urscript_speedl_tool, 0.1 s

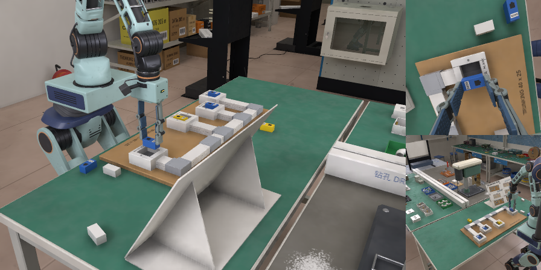R -150 512 1022, -1 100 0, -85 -1 52, 48. Base. Camera 613, 1 45 89, 100 -2 0

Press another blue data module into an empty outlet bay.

speedl(in_tool([0.005, 0.005, 0.056, 0.00, 0.00, 0.00]), a=5)
rq_move(187)
set_base([0.000, 0.000, 0.00])
